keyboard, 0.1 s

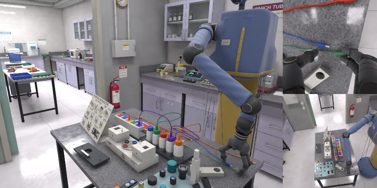R 489 662 920, -8 99 11, 62 14 -77, 69, tips 0 -47 175, 15 45 177, -15 45 177. Base. Camera 690, 0 27 96, 100 1 0

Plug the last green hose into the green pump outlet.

> a1 r4 s1 q3 x21 thumb 0 1 -3 index 0 -1 1
